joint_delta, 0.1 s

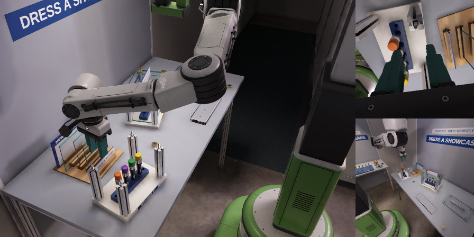R joints -108 83 104 91 -83 -76 113, 564 420 226, 0 0 -100, 99 -13 0, 34. Torso joints 568. Base. Camera 44 965 906, 33 -72 -61, -91 -42 1

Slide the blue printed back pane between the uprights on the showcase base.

R499500500501500500500500 B508501500
